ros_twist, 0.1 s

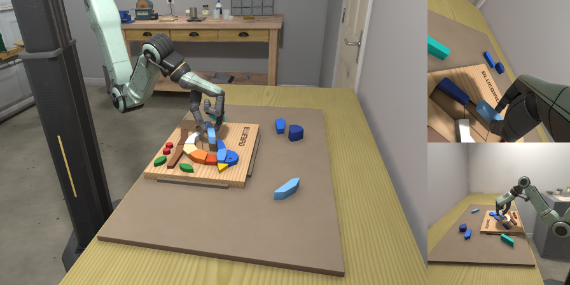R 431 -378 91, 4 -32 -95, 100 3 3, 7, tips 19 37 148, 21 73 150, 8 54 75, -13 51 68. Base. Camera 390 -1269 509, 5 88 -47, 100 -7 -4

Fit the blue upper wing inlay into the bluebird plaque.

twist: {linear: {x: 0.010, y: 0.039, z: -0.014}, angular: {x: 0.03, y: -0.01, z: -0.04}}
gripper: {position: 0.000}
thumb: {thumb_x: 0.000, thumb_y: 0.000, thumb_z: 0.000}
index: {index_x: 0.000, index_y: 0.000, index_z: 0.000}
middle: {middle_x: 0.000, middle_y: 0.000, middle_z: 0.000}
ring: {ring_x: 0.000, ring_y: 0.000, ring_z: 0.000}
cmd_vel: {linear: {x: 0.000, y: 0.000}, angular: {z: 0.00}}
